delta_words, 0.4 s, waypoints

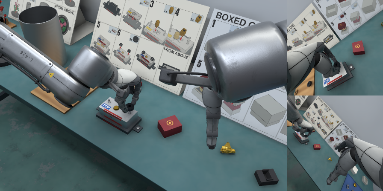R 126 406 375, 0 100 0, 28 0 96, 104, tips 9 -10 133, 25 112 135, 7 113 135, -11 113 131. L -45 610 607, 0 100 0, -59 0 -81, 10, tips 16 -33 133, 17 -69 135, 7 -48 68, -11 -47 60. Base. Camera 688, 0 69 73, 100 1 0

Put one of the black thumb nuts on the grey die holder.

R right 0 L down 8 near 1 tipaway 0 close 10t502482494i503518494m500500500r500500500
